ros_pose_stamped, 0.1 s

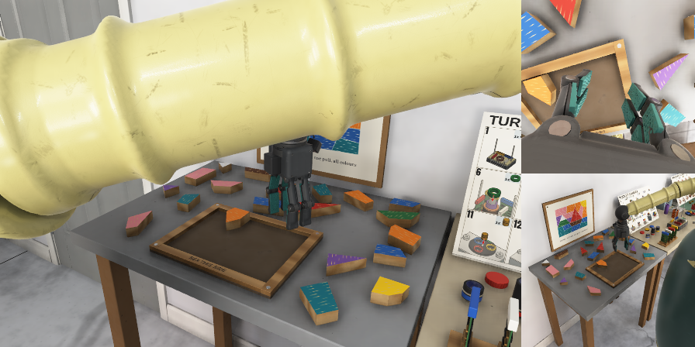R 639 -305 85, 0 0 -100, -57 -82 0, 63. Base. Camera 0 -597 455, 81 45 -38, 48 -87 -1
pose: {position: {x: 0.6392, y: -0.3049, z: 0.0855}, orientation: {x: -0.954, y: 0.298, z: -0.002, w: 0.000}}
gripper: {position: 0.0633}
base: {forward: 0.0000, left: 0.0000, turn_left: 0.000}

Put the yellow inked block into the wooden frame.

pose: {position: {x: 0.6223, y: -0.3663, z: 0.0846}, orientation: {x: -0.905, y: 0.425, z: 0.000, w: -0.003}}
base: {forward: 0.0001, left: 0.0000, turn_left: 0.000}
